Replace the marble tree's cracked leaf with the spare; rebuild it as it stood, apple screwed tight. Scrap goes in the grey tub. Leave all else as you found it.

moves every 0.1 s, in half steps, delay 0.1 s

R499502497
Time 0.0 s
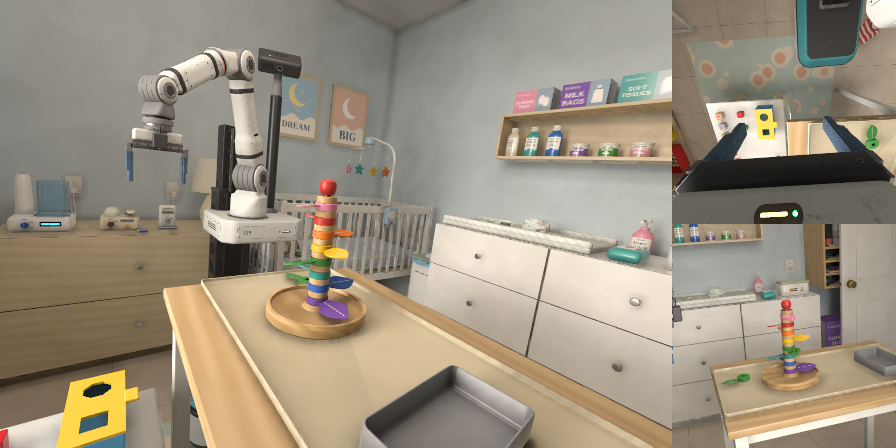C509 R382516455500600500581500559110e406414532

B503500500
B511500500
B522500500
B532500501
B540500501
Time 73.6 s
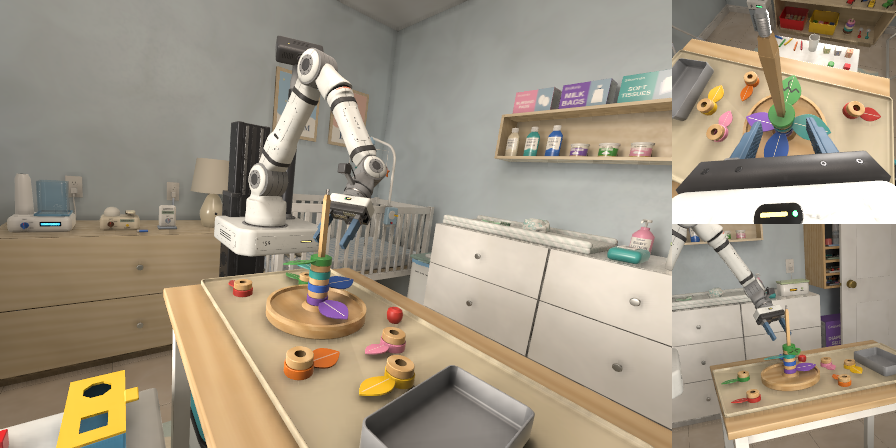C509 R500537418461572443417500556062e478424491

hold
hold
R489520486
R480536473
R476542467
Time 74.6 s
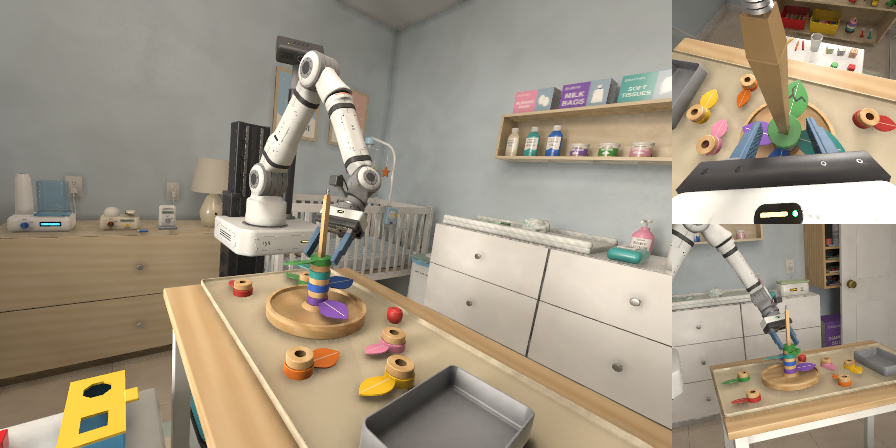C509 R496545411461572443417500556062e479428484

R498502499500500500460
R498502499500500500460
R498502499500500500460
R498502499500500500460
R498502499500500500490
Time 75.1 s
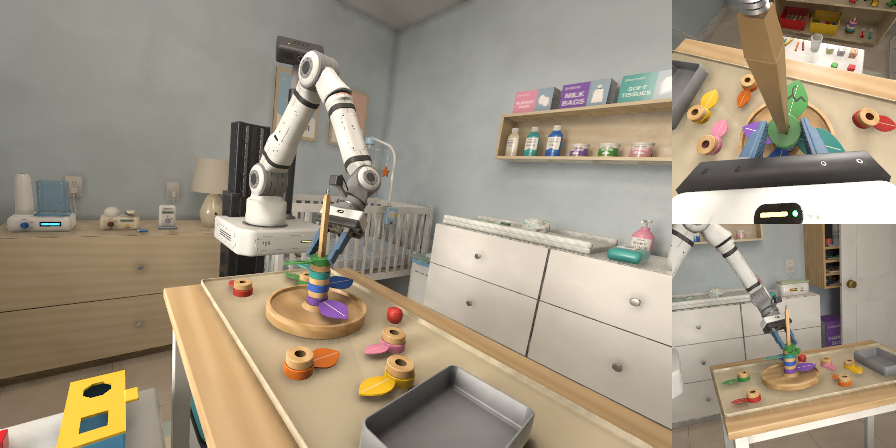C509 R496545411461572442417500556046e479428484

R498502499500500500490
R498502499500500500490
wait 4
R498476499
R498450499
R498424499
R496414498
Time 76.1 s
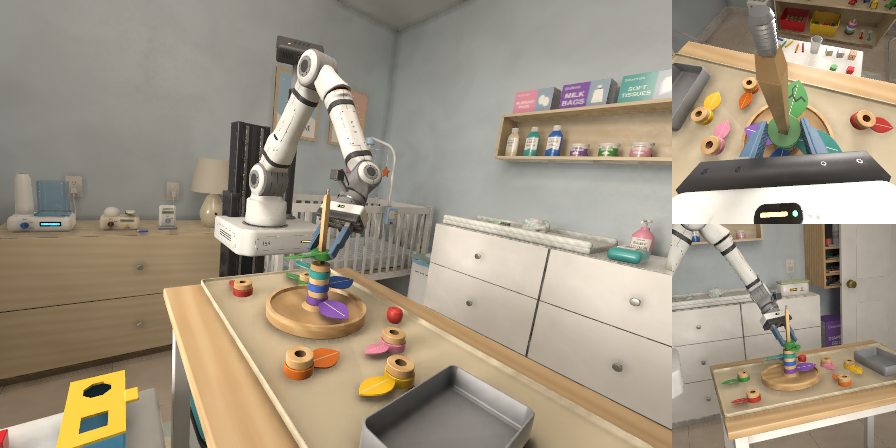C509 R496540411461572442417500556046e477426486

R497408496
R496408498
R499408497
R499408497
R499406497
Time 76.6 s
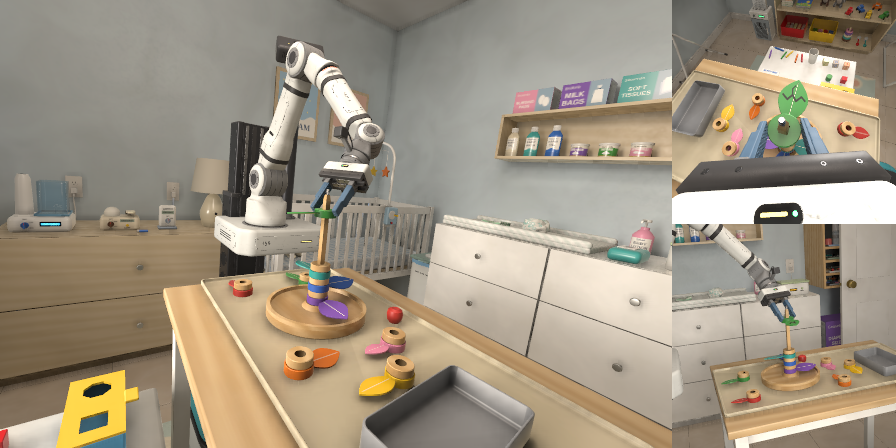C509 R496516411461572442417500556046e467418497

R501404494
R513400477500498500500
R529402456500494500500
R552432427500490500500
R569472404500488500500
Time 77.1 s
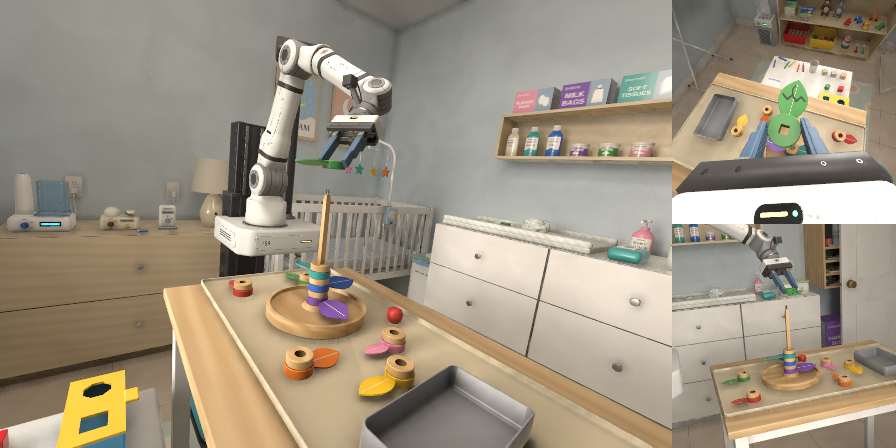C509 R499490407463572442416500554046e461415503

R580512392498486499500
R580532392498484499500
R578546395498482499500
R577554397498482499500
R575564396498482499500
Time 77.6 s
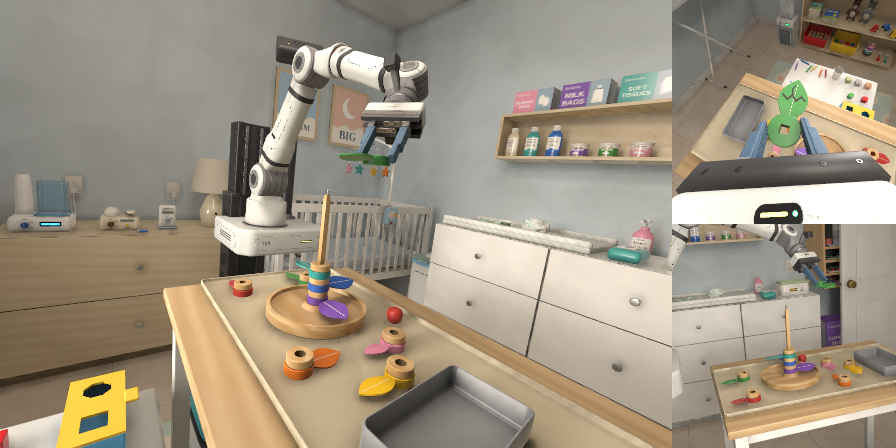C509 R518491381470573438410500543046e476426484

R573570402498482499500
R569576404498482499500
R567584410498484499500
R561594416498484499500
R557604425498484499500
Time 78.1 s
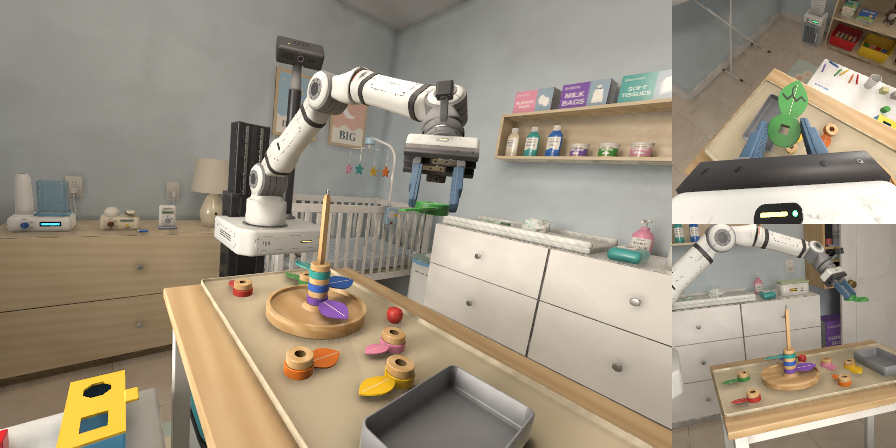C509 R537508356479572434405500530046e490448464

R550614435498484499500
R542622444498488499500
R529628456
R521628470500496500500
R509608485
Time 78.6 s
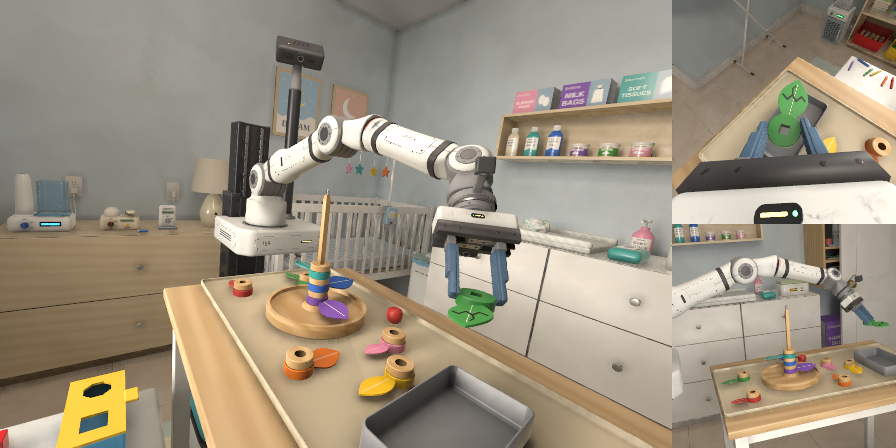C509 R549537341486572432402500520046e499478451

R503578495
R498540499
hold
hold
hold
